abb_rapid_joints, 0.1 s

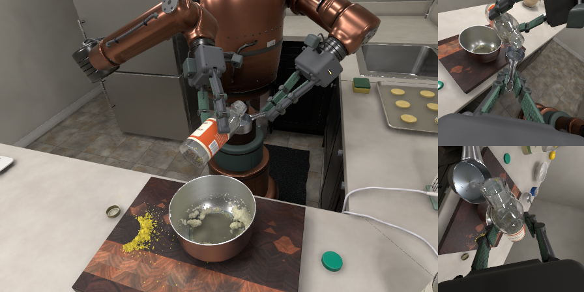R joints 39 73 -15 116 -133 87 -59, 621 -400 257, 72 -25 -64, 69 20 70, 64. L joints 74 15 -41 79 91 -73 148, 597 -229 238, -13 -75 -64, -98 18 0, 16. Torso joints 467. Camera 1071 -592 595, -72 32 -62, 45 89 -7
T_ROB_R: MoveAbsJ [39.4,73.1,-14.6,116.4,-133.5,87.4,-58.7], vmax, fine, tool0;
T_ROB_R: g_MoveTo 64.0;
T_ROB_L: MoveAbsJ [74.0,15.1,-41.0,79.3,91.4,-73.3,147.6], vmax, fine, tool0;
T_ROB_L: g_MoveTo 16.4;
Set_torso [467.1];

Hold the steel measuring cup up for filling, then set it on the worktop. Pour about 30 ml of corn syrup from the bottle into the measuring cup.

T_ROB_R: MoveAbsJ [37.5,72.8,-10.9,111.0,-124.2,85.2,-59.8], vmax, fine, tool0;
T_ROB_R: g_MoveTo 57.9;
T_ROB_L: MoveAbsJ [73.9,15.2,-40.9,79.5,91.4,-73.2,147.6], vmax, fine, tool0;
T_ROB_L: g_MoveTo 0.4;
